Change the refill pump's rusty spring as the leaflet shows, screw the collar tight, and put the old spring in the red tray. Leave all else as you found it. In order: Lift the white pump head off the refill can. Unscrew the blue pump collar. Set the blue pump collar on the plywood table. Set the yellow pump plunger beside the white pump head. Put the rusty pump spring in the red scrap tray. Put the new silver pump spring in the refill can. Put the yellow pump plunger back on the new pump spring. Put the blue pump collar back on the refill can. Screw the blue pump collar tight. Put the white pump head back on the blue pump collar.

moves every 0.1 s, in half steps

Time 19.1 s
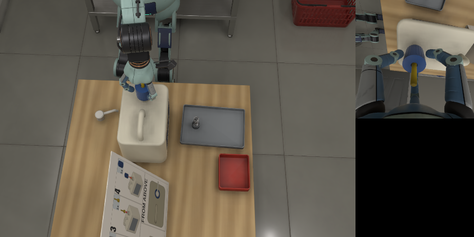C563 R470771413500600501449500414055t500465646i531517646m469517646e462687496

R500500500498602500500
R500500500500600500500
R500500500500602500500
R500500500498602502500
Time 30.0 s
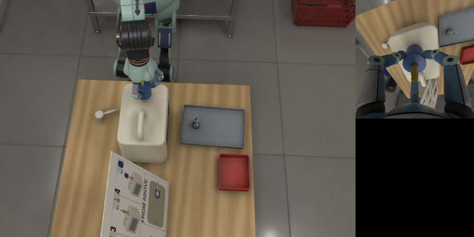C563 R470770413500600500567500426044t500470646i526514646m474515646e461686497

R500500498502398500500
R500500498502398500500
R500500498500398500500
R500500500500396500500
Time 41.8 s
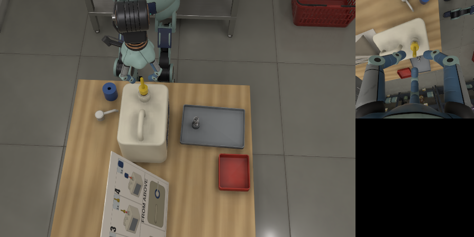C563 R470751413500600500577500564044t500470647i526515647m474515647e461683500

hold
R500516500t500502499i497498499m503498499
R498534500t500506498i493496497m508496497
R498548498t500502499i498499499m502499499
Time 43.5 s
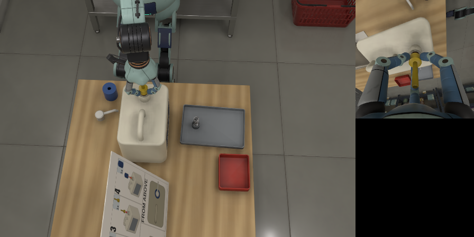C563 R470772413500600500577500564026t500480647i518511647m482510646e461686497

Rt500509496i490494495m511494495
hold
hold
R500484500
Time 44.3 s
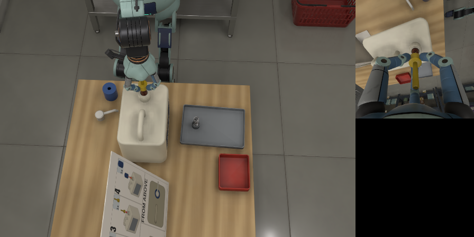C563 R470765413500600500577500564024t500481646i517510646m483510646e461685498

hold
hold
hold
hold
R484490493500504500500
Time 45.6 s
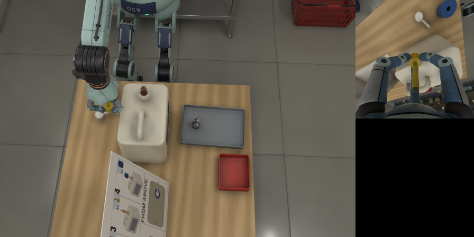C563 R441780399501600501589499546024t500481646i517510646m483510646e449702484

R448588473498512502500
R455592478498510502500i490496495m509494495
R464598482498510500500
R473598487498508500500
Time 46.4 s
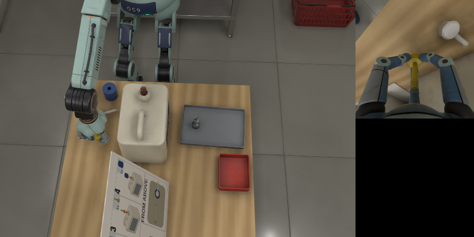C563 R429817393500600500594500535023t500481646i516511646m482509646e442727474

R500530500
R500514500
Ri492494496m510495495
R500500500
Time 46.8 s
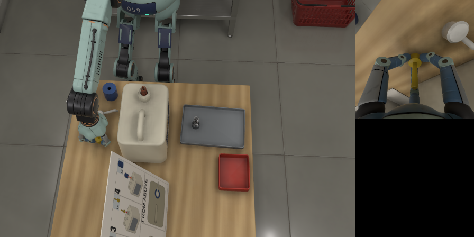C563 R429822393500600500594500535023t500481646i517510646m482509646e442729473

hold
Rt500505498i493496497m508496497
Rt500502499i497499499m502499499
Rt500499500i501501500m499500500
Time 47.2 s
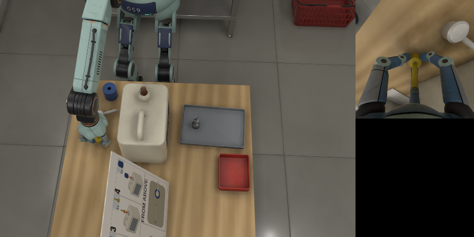C563 R429822393500600500594500535024t500481646i517510646m482510646e442729473

Rt500497500i502502500m497501500
Rt500495500i504502500m496502500
Rt500493500i505503500m494504500
Rm496503500
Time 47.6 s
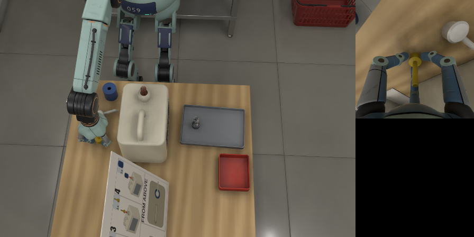C563 R429822393500600500594500535034t500475646i521512646m478512646e442729473

hold
hold
hold
R500496500i500500501m500500501
R500476500
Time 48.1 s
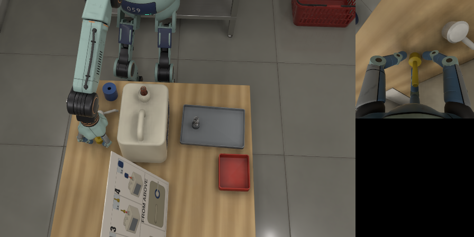C563 R429821393500600500594500535040t500472646i524514646m476514646e442729473

R500454500
R500430500
R500414502i499499499m501500499
R507406503500498500500t500503499i495497498m505497498
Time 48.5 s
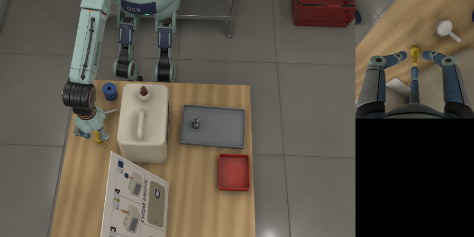C563 R429807393500600500594500535039t500472646i523514647m476514647e443721476

R514404508500496500500t500503500i498499500m502499500
R527408515500492500500t500502499i497498499m503498499
R542412521500490500500t500505499i493496498m507496498
R553418525502488500500t500501500i499499500m501499500
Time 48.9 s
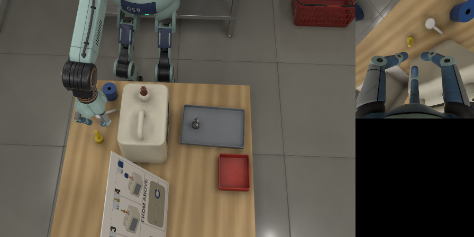C563 R434787396500600499592500540030t500476645i519511645m480511645e446708481

R560426528502486500500t500503500i496498499m504498499
R567434530502486500500t500498502i505503502m496503502
R571438534500484500500t500498501
R574446537500484500500
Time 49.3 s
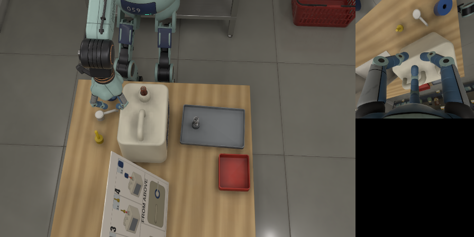C563 R449772402500600499587501550031t500476647i520512646m480512646e453695489

R576454539502482500500
R578466537502482500500m499500500
R576478535502482500500
R556498528502486500500
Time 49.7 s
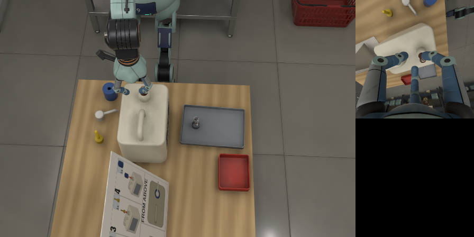C563 R466764410499600500579501561034t500475647i522513647m478512647e460686496

R533516516500492498500
R513516506
R504506501
hold
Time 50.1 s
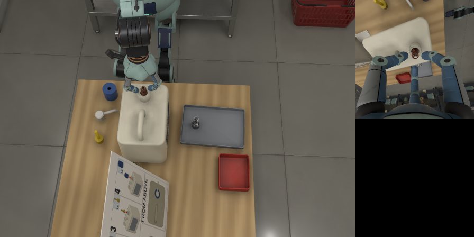C563 R470766413500600499577500564034t500475647i522513647m478512647e461685498

hold
hold
R498516500t500502499i497498499m503498499
R500530500t500506498i492495497m507496497
R500534500t500504500i496497500m504498500
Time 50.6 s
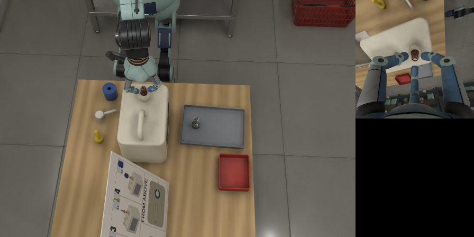C563 R470769413500600500577500564029t500477646i519511646m481511646e461686497

R500530500t500503501i498499501m502499501
R500520500t500499500i500500501m500500501
Rt500504498i494496497m506496497
Rt500501500i498499499m502499499
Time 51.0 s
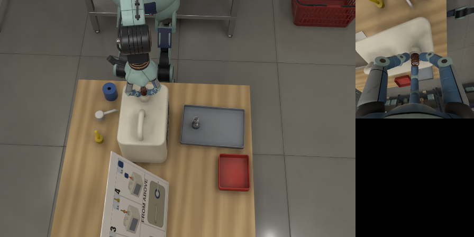C563 R470774413500600500577500564022t500480645i516509646m484509646e461686496

Rt500504499i495497498m505497498
Rt500501502i499500502m501500502
Rt500502501
Rt500498501i501501501m498501501
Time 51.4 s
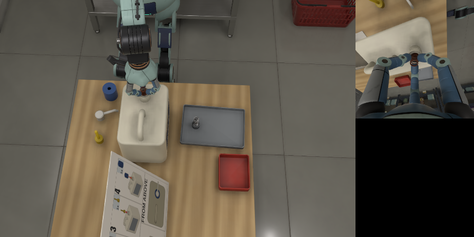C563 R470774413500600499577500564017t500483646i514508646m486508646e461686496

Rt500502499i497498498m503498498
Rt500507497i490494495m509495495
Rt500510496i489494494m511494495
hold
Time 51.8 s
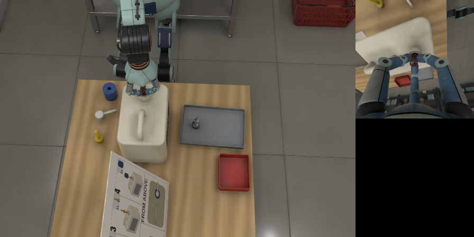C563 R470774413500600499577500564013t500484646i512507645m488507645e461686496

hold
R500478500t500507497
R500456500i491494495
R500448502
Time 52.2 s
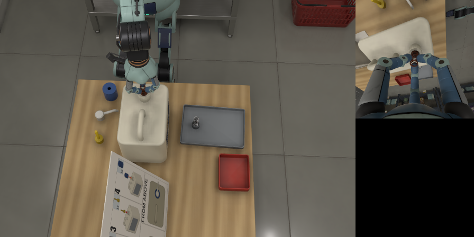C563 R470769413500600499577500564013t500484646i511507645m488507645e461685497

R500454502
R500474500
hold
hold
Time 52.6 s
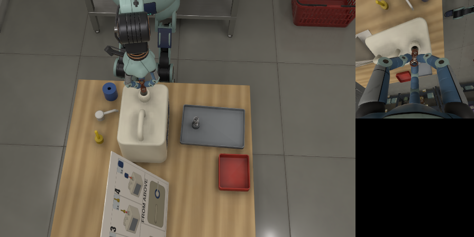C563 R470763413500600499577500564013t500484646i512507645m488507645e461684499

hold
hold
R513488492496494501500
R529478480492486499500
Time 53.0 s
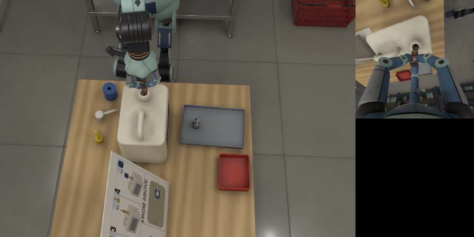C563 R472761411500600497575502566013t500484646i512507645m488507645e462684499

R549490469487480498500
R565508457484474499500
R576520451482472499500
R580528449480470500500
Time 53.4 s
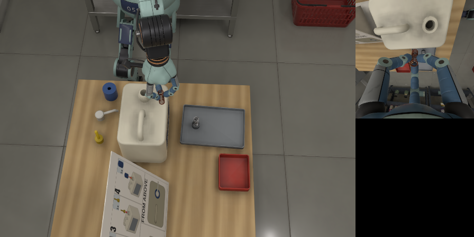C563 R487763402502599486561510579013t500484646i512507645m488507645e467688496

R578534449479470498500
R578540449479472498500i491496496m509494495
R576542449477474498500
R578546449477472498500
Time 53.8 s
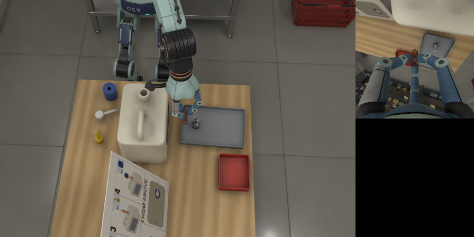C563 R504772390507596472543522587013t500484646i511507646m488507645e474695491

R575546452477474498500
R575550452478474500500
R573552452478474500500
R574554450475476498500
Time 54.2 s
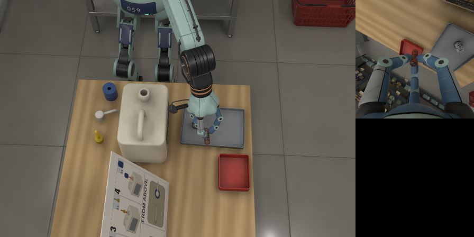C563 R520782380513591460526536590013t500484646i511507646m488507645e481705485

R571556452475478498500
R571560454476476500500
R567562455478478500500
R563566458478480500500
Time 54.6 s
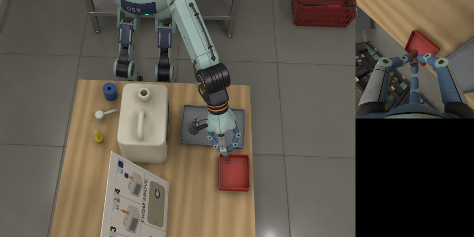C563 R535795369521583449511550586013t500484646i511507646m488507645e488720480

R554572462476480500500
R545574467478482500500
R531562480482488499500
R516550489488494500500
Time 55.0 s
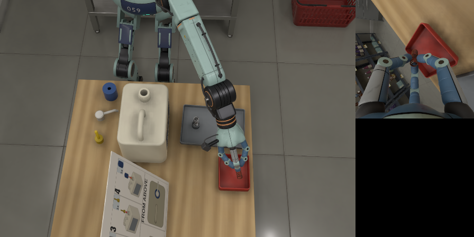C563 R544809364526576440501562578013t500484646i511507646m488507645e492736477

R503536495
R500530498t500506498i493496497m507496497
R500516500t500502499i498498499m503499499
R500506500498500500500t500499500i501501500m499500500
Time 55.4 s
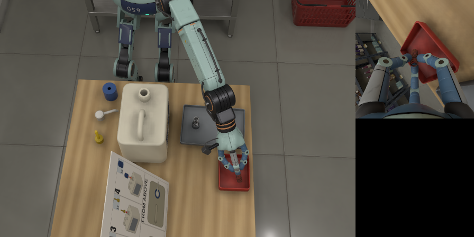C563 R544814363526575439500563578014t500484646i512507646m487507646e493740477

Rt500497500i503502500m497501500
Rt500495500i504503500m496502500
Rt500493500i507504500m494504500
Rt500496500
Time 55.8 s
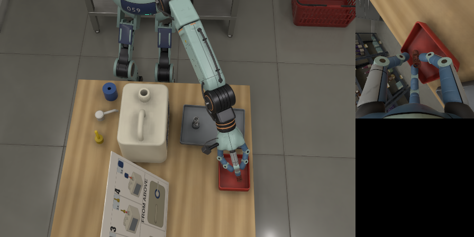C563 R544814363526575439500564577026t500477646i517511646m483510646e493740477

hold
hold
hold
hold
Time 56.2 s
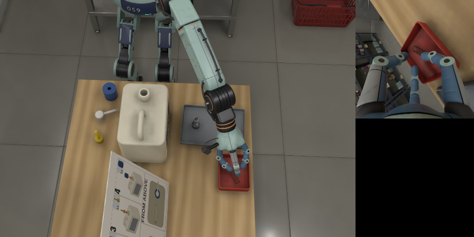C563 R544814363526575439500564577031t500477646i520512646m480511646e493740477

hold
R500476500
R497452505502500500500t500498500i502500500m498501500
R485444519511508496500
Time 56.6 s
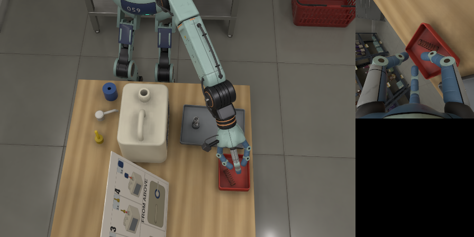C563 R544808364526575439501562578032t500476646i521512646m480512646e493736477

R472448536523518494500
R462458548528522495500
R458470557530524499500
R456480559530524499500
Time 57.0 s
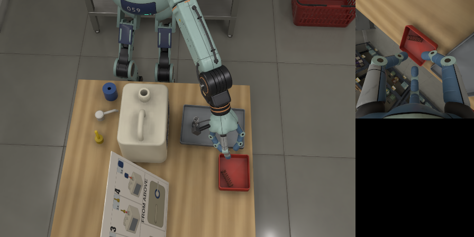C563 R535800375520585452517546587034t500475646i522512646m478512646e489720480

R454486557529524501500
R453492555529524501500
R455494555529524503500
R457498555531524502500
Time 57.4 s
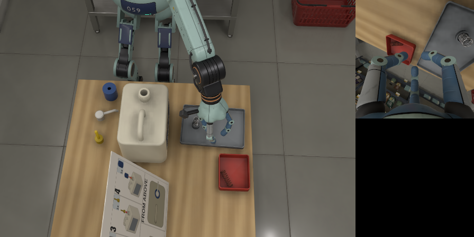C563 R525798388512594467533527590034t500475646i522512646m478512646e485711484

R457502555531526504500
R458504550529524505500
R460510550530524507500
R462518546528524507500
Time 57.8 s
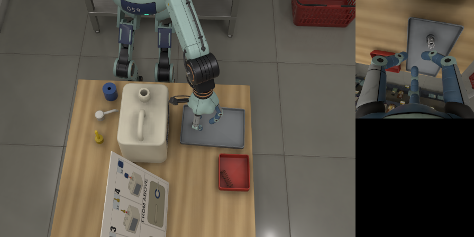C563 R517800399505599486549510587034t500475646i522512646m478512646e483708484

R467524541526522507500
R476526527521518506500
R488524514515512505500
R497516507509506504500
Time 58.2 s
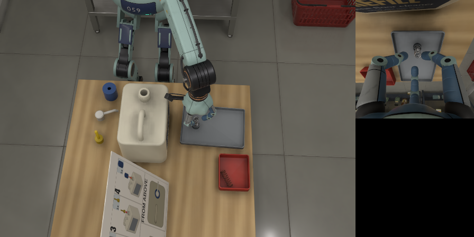C563 R512805405500600499559501581034t500475646i522512646m478512646e483711482

R500506502
hold
hold
hold
R501516506t500501500i498499500m501499500
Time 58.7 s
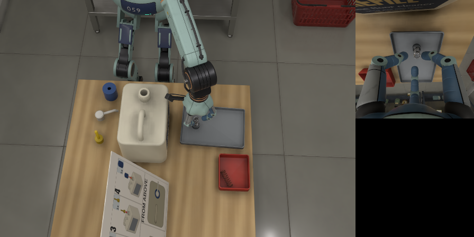C563 R512805405500600500559500581034t500475646i522512646m478512646e483713482

R500530510t500505498i494497498m506497498
R501534508t500504500i496498500m503498500
R500530502t500503501i497499501m503499501
R500520500t500502501m501499501
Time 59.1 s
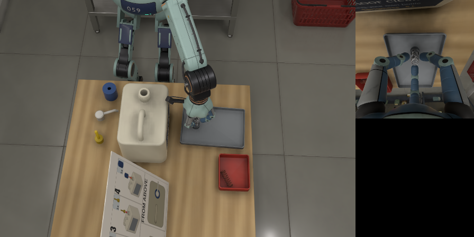C563 R512812406500600500559500581026t500479646i518510646m482511646e483714481

Rt500502499i497498499m503498499
Rt500501500i499500500m499500500
Rt500503499i496498498m504498499
Rt500503501i497498501m502499501
Rt500504501m503499501
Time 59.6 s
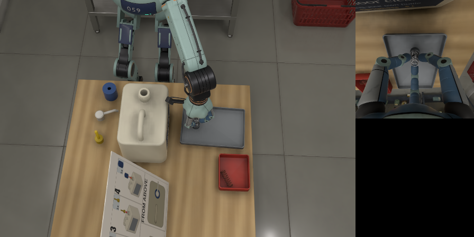C563 R512813406500600500559500581021t500482646i515509646m484509646e483715481

Rt500501501i500500501m500500501
Rt500503499i496498498m505497498
Rt500506496i492495495m509495495
Rt500508496i489494494m511493494
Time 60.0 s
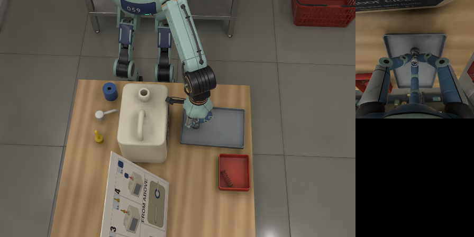C563 R512813406500600500559500581015t500485646i513507646m487508646e483715481

Rm510494495
hold
Ri491495496m509495496
hold
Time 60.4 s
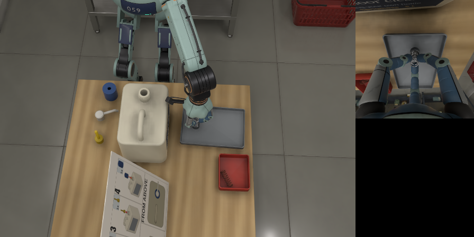C563 R512813406500600500559500581014t500485646i512507646m487508646e483715481

R500498500
R500480500
R500460500
R498442502i490496495m508494495
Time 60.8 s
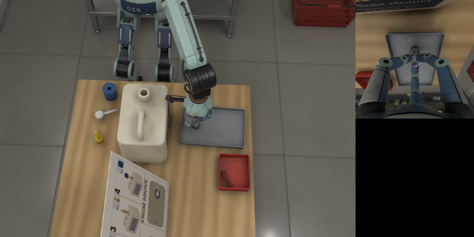C563 R512808406500600500559500581014t500485646i513506646m488508646e483713482

R498428500
R492418501
R488408502502502500500
R480406504502504500500
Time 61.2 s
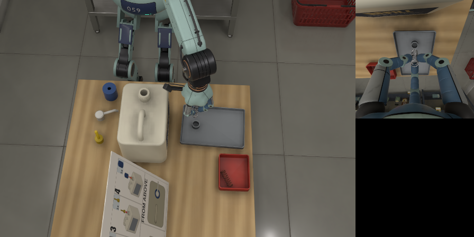C563 R511791407500600500559500581014t500485646i512507646m487507646e481705485

R470408503500504500500
R460412505500506500500
R450418507502508500500
R439428509502510502500
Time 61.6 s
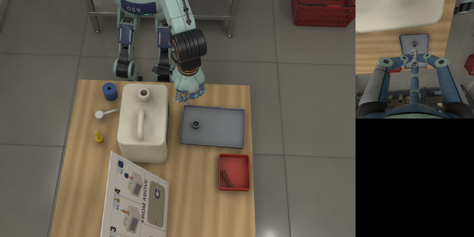C563 R503771408500600500563500578014t500485646i512507646m487507646e476696490

R429440511500512502500
R419456513500514500500
R411468512500516500500
R411486512502516500500
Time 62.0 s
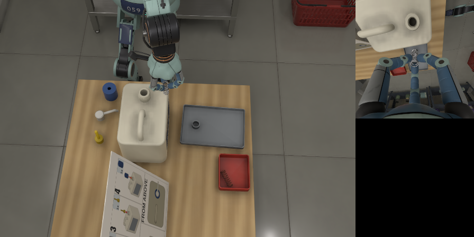C563 R485761410500600499571500571014t500485646i512507646m487507646e467688496

R417500513502514502500
R435512510500512502500
R458516506500508500500
R480510504
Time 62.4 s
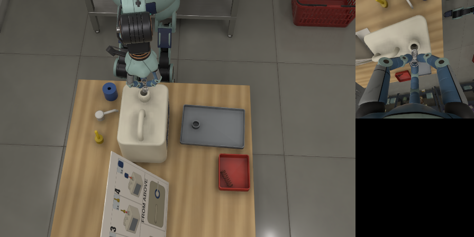C563 R471762413501600500577500564014t500485646i512507646m487507646e462685498

hold
R500502500500500502500i490495495m507493496
hold
hold
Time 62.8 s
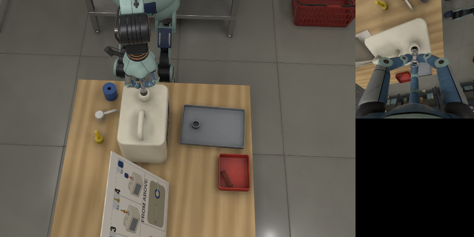C563 R470763413500600500577500564014t500485646i512507646m487507646e461685498

hold
R500510500i491495495m509495495
R502522500
R500526500
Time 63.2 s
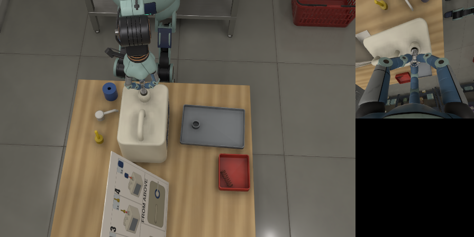C563 R470765413500600500577500564013t500485646i512506646m487507646e461685498

R500524500
R500524500
R500526500
R500526500
